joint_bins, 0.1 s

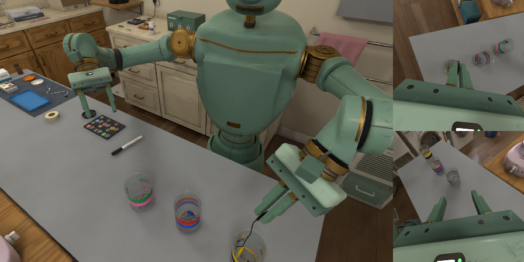R joints 40 71 -1 115 -105 87 -44, 520 -324 218, 51 58 -64, 75 -66 0, 60. L joints 100 37 -62 81 -124 97 -27, 668 167 223, 37 -42 -83, -66 -75 8, 7. Torso joints 210. Camera 905 130 593, -70 -28 -65, -38 93 0

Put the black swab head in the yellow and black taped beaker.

128 128 128 128 128 128 128 139 122 127 123 128 125 122 125 0 128
